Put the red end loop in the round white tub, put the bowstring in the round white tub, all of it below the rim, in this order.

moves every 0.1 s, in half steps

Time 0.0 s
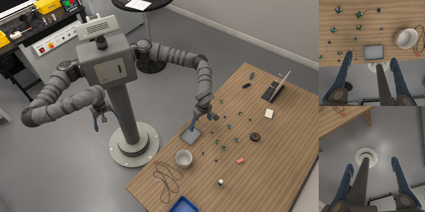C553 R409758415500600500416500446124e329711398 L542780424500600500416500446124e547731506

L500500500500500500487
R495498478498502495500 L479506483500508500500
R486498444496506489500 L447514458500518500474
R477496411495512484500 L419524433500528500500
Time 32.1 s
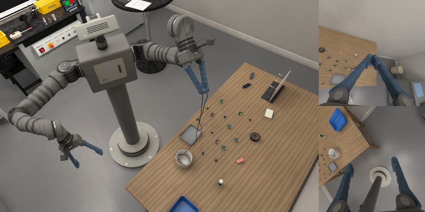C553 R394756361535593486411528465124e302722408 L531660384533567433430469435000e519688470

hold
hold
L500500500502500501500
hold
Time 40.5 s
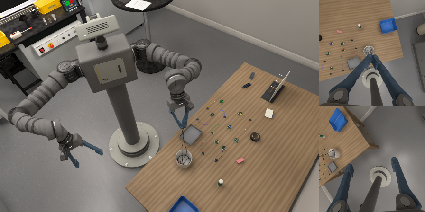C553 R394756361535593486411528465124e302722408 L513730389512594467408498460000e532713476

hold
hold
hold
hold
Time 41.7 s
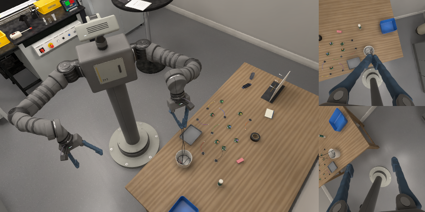C553 R394756361535593486411528465124e302722408 L513730389512594467408498460000e532713476

hold
hold
hold
hold
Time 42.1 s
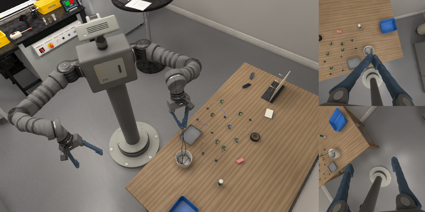C553 R394756361535593486411528465124e302722408 L513730389512594467408498460000e532713476

hold
L503502499501504498500
L516518499509530491500e497524492
L529534501515558483500e498532495
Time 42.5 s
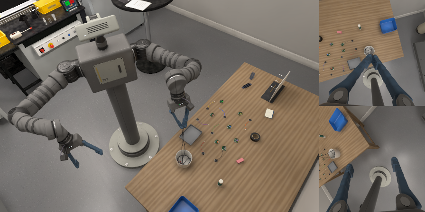C553 R394756361535593486411528465124e302722408 L513730389512594468407500464000e532713476

L532548503521582477500e500538496
L528552503522594473500e502532501
L516554504522600473500e501530498
L508552502521602475500e499526497
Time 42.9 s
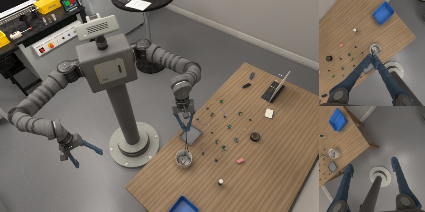C553 R394756361535593486411528465124e302722408 L518738390511596473402515512000e532719475

L501552498521604477500e496528494
L496550496520604478500e493526492
L488550492520606478500e488526488
L482550491519606480500e487524485
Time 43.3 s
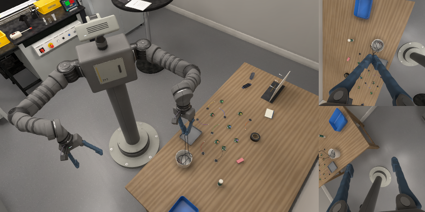C553 R394756361535593486411528465124e302722408 L517746389509597478427521565000e531723474

L476550490518606482500e484526483
L469552491517606484500e483530480
L463550488516606486500e481526479
L459550488515606487500e479526479
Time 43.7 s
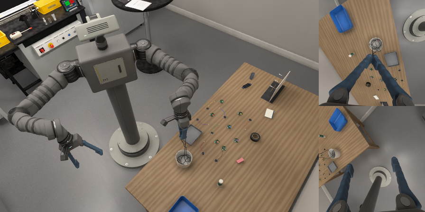C553 R394756361535593486411528465124e302722408 L513754388507598483478518596000e528727471

L462550490512606488500e482524482
L467548490512606488500
L477548493510608489500e484530488
L486546493510610489500e484532488
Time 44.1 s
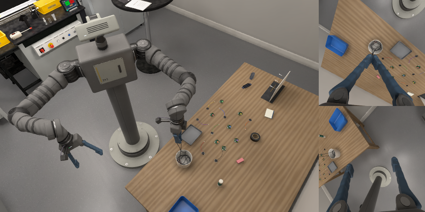C553 R394756361535593486411528465124e302722408 L507762386504599487536510593000e525732468

L496546494509602491500e486534493
L506546496508588493500e492528498
L515546501505568494500e496528503
L522546504504550496500
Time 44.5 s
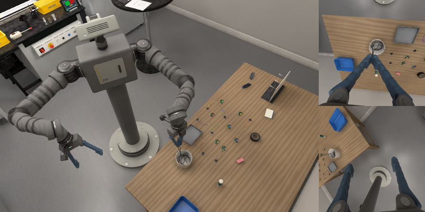C553 R394756361535593486411528465124e302722408 L508769385503599490577504563000e523736467

L528546507505532498500
L527546509
L524546510504506500500
L520546510504502500500
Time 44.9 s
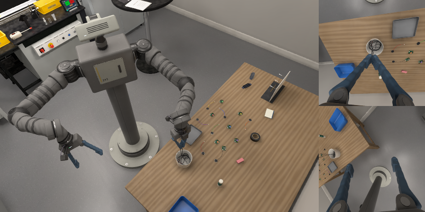C553 R394756361535593486411528465124e302722408 L512777387502600492585502552000e523741469

L516546508504500500500
L514544507504500500500
L509532504
L505518503502500501500
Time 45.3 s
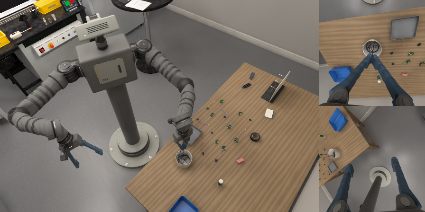C553 R394756361535593486411528465124e302722408 L514784388502600495585501552000e523745470

hold
hold
hold
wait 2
L507514490502486501500
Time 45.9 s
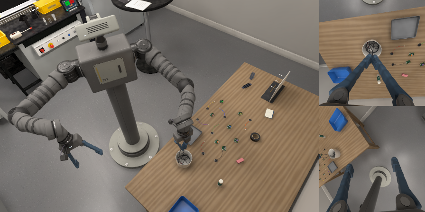C553 R394756361535593486411528465124e302722408 L514785388502600495585501552000e523745470

L514530480504474502500
L518542473504464502500
L518546473504460502500
L518548478504458502500
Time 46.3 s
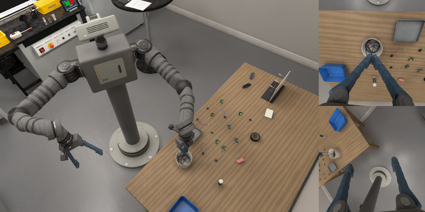C553 R394756361535593486411528465124e302722408 L517790384501600498576501565000e519746467

L514548480504458502500
L511548487502458501500
L506548492502460501500
L503548495500460500500
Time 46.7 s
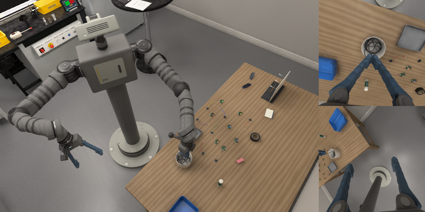C553 R394756361535593486411528465124e302722408 L519798382500600500559500581000e516747464

L501548498500458500500
L498548499500458500500
L496550503500458500500
L496550504500456500500
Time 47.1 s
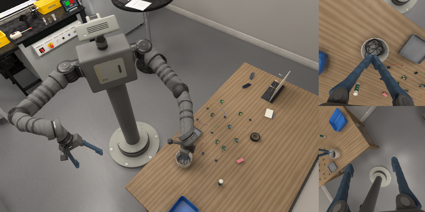C553 R394756361535593486411528465124e302722408 L518806382500600500538500592000e515750464

L494548508500454500500
L493548510500462500500
L493548510498474499500
L491548509
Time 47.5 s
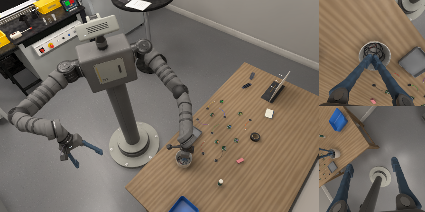C553 R394756361535593486411528465124e302722408 L517813383500600500518500598000e515754466

L491548509
L492534507500498500500
hold
L499506502
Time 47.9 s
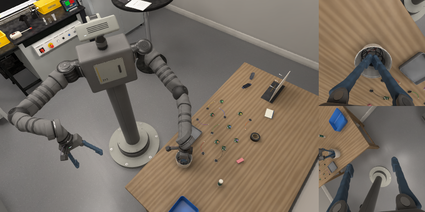C553 R394756361535593486411528465124e302722408 L516819384500600500515500599000e515757468

hold
hold
L500500500500500500520
hold
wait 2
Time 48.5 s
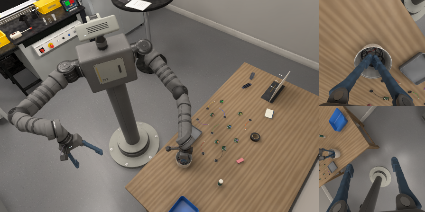C553 R394756361535593486411528465124e302722408 L516820384500600500515500599000e515757468

hold
hold
L500492500
L500478500
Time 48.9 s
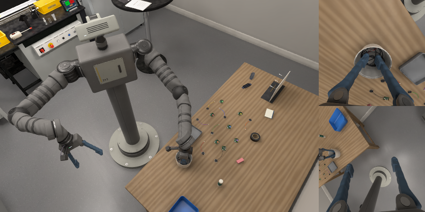C553 R394756361535593486411528465124e302722408 L516819384500600500515500599020e515757468

L500464500
L500454500
L500448500
L502444501
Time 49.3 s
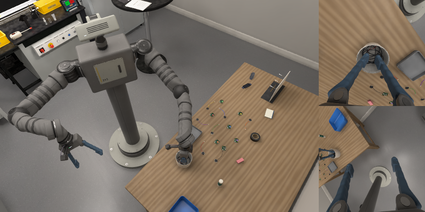C553 R394756361535593486411528465124e302722408 L516813384500600500515500599020e516755468

L502452501
L500468500
hold
hold
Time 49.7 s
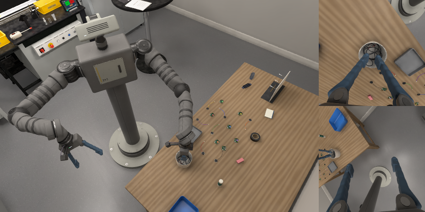C553 R394756361535593486411528465124e302722408 L516807384500600500515500599020e517752467

L500498500
hold
hold
L513504493500524500480
L524508487500546500500
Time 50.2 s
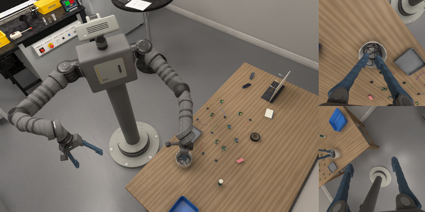C553 R394756361535593486411528465124e302722408 L517807384500600500518500598020e517752467

L532510485500560500500
L534514486500560500500
L525522490500544500500
L513532495
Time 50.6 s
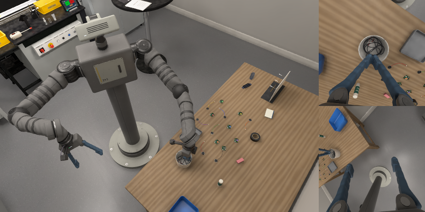C553 R394756361535593486411528465124e302722408 L521809382500600501547500588000e514751464

L504540500498504499500
L500542504498490499500
L500544504498482499500
L499544506500478500500
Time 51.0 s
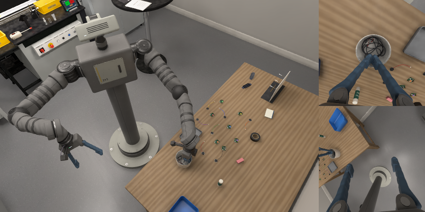C553 R394756361535593486411528465124e302722408 L522815382500600500546500589000e514754465

L499544506500478500500
L497538505500482500500
L487526507500488500500
L479512510
